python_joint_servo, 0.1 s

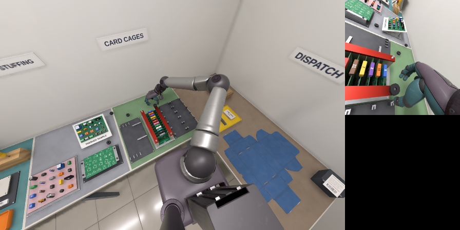R joints 40 76 63 82 -38 40 -57, 612 77 101, 0 0 -100, 34 94 0, 51, tips 12 7 125, 23 73 125, 6 73 125, -10 40 66, -21 39 60. Torso joints 807. Base. Camera 10 128 824, 52 -19 -84, -34 -94 0
arm.servo_j([0.690, 1.330, 1.097, 1.424, -0.655, 0.690, -0.987])
arm.gripper.move(0.051)
arm.move_thumb(0.012, 0.007, 0.125)
arm.move_index(0.023, 0.073, 0.125)
arm.move_middle(0.006, 0.073, 0.125)
arm.move_ring(-0.010, 0.040, 0.066)
arm.move_little(-0.021, 0.039, 0.060)
torso.move(0.807)
base.move(0.000, 0.000, 0.000)

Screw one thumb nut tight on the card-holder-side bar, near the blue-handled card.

arm.servo_j([0.719, 1.316, 1.092, 1.475, -0.657, 0.669, -0.983])
arm.gripper.move(0.040)
arm.move_thumb(0.014, 0.019, 0.125)
